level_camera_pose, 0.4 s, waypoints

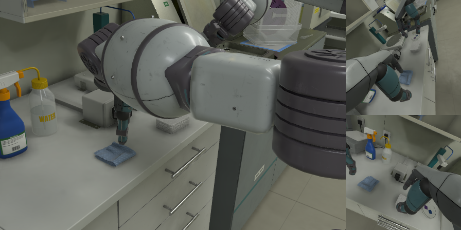R 33 433 1017, -12 98 -18, -84 -1 55, 31, tips 21 22 154, 22 93 155, 9 54 93. L -94 452 803, 0 100 -1, 3 -1 -100, 44, tips 21 -14 153, 22 -102 155, 9 -54 93. Camera 594, 2 46 89, 100 -5 0
R508608504488598482416499555031t500500500i500500500m500500500 L476613451500600499503499400044t500500500i500500500m500500500

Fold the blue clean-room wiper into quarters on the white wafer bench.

done
